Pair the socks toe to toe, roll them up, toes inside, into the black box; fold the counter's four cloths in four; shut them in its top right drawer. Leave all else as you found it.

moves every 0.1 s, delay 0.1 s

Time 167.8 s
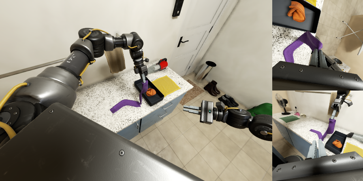C552 R571618309415534539530471591007e654556234 L517625366528587459546450426003e451546355 E525552

hold
hold
hold
hold
hold
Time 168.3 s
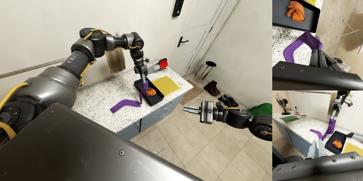C552 R571618309415534539530471591007e655556234 L518625366528587458545450426003e453546355 E525552

hold
hold
hold
hold
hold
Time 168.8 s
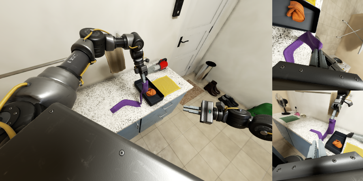C552 R571618309415534539530471591007e655556234 L518625366528587458545450426003e453546355 E525552

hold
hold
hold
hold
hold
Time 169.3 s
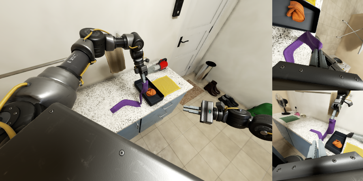C552 R571618309415534539530471591007e654556234 L517625366528587458545450426003e453546355 E525552

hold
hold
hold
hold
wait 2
L502504500
